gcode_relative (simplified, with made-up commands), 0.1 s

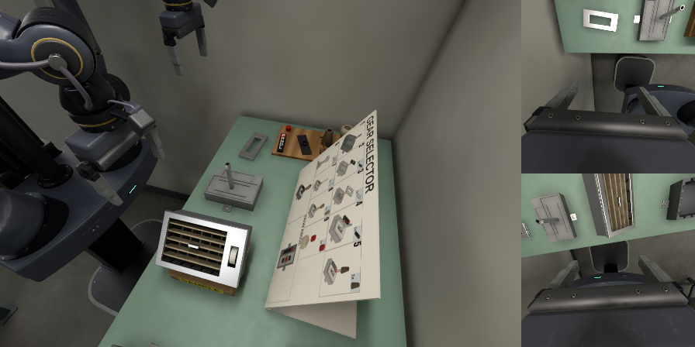R 378 -12 262, 0 0 -100, 0 -100 0, 110. L 283 347 311, 0 0 -100, 0 -100 0, 110. Base. Camera 705 -198 592, -26 61 -75, 93 37 -2

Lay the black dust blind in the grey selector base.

T1 G91 G1 X-0.6 Y0.1 Z0.2
T2 G91 G1 X-0.8 Y0.0 Z-0.1
M100 (base) 20.6 9.5 -1.2
